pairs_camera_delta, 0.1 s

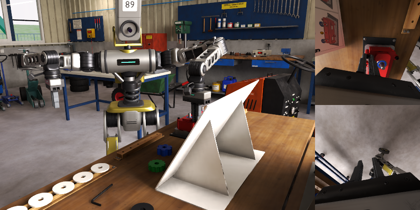R -459 -2 1171, 2 97 24, -53 -19 82, 28. L 163 58 1090, 2 97 25, -70 -16 70, 8. Base. Camera 412, -2 -97 -25

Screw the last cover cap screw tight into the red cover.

R: position x=+0 y=+0 z=+0 | L: position x=+1 y=+0 z=-1 rotation rx=-0.1 ry=+0.1 rz=+0.0 grip=-8 | base forward=+0 left=+0 turn_left=+0.0
